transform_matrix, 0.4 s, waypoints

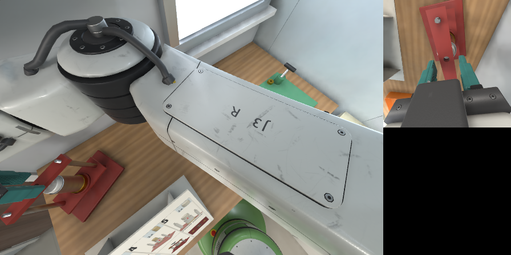R 596 564 231, 0 0 -100, 75 66 0, 46. Base. Head -17 69. Camera 495 179 569, 35 -11 -93, -30 -96 0
matrix: -0.664 0.748 0.001 0.596 0.748 0.664 0.003 0.564 0.002 0.003 -1.000 0.231; gripper: 0.046
base: 0.000 0.000 0.000
head: -0.300 1.201

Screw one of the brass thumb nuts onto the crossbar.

matrix: -0.670 0.743 -0.003 0.683 0.743 0.670 -0.002 0.443 0.000 -0.003 -1.000 0.236
head: -0.300 1.199
